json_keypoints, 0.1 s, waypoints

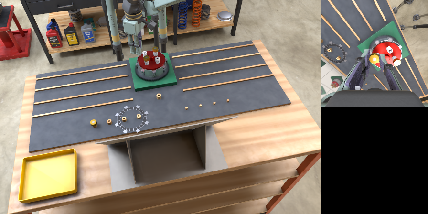R 553 -51 187, 1 0 -100, -83 56 -1, 23. Base. Camera 1438 -110 926, -60 10 -79, 20 98 -3
{"arm": {"points": [551.6, -50.3, 306.7, 570.7, -62.8, 187.0, 535.4, -38.8, 186.5]}, "base": [0.0, 0.0, 0.000]}

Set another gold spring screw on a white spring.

{"arm": {"points": [522.4, -28.1, 311.1, 537.3, -32.0, 191.0, 506.6, -23.6, 191.2]}, "base": [0.3, -0.1, 0.000]}
